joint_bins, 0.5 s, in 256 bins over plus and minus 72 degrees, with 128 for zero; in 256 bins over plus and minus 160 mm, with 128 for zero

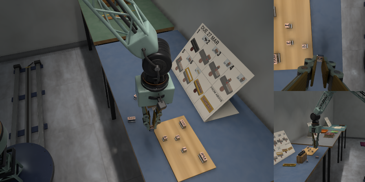R joints 21 48 96 -1 36 81, 801 -303 105, 0 -1 -100, -98 19 -1, 14. Torso joints 163. Camera 586 -728 818, 23 64 -74, 94 -33 0

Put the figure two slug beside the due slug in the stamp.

113 124 125 128 135 134 1 128
